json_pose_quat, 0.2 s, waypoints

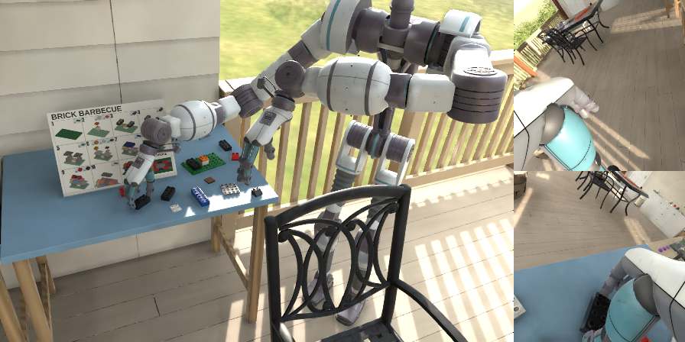R 701 -586 803, 2 0 -100, 100 0 2, 38, tips 21 17 153, 22 96 154, 9 54 91. L 682 -127 1126, 0 0 -100, -100 0 0, 119, tips 21 13 152, 30 -130 154, 6 -130 154. Base. Camera 1585 393 1803, -72 -42 -56, -54 84 7
{"right": {"position": [0.701, -0.586, 0.803], "rotation": [0.010, 0.706, 0.708, 0.007], "gripper": 0.038, "thumb": [0.021, 0.017, 0.153], "index": [0.022, 0.096, 0.154], "middle": [0.009, 0.054, 0.091]}, "left": {"position": [0.682, -0.127, 1.126], "rotation": [0.000, -0.707, 0.707, 0.000], "gripper": 0.119, "thumb": [0.021, 0.013, 0.152], "index": [0.030, -0.130, 0.154], "middle": [0.006, -0.130, 0.154]}, "base": [0.000, 0.000, 0.000]}

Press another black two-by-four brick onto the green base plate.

{"right": {"gripper": 0.022, "thumb": [0.023, 0.042, 0.149], "index": [0.025, 0.072, 0.150], "middle": [0.009, 0.054, 0.087]}, "base": [0.000, 0.000, -0.001]}
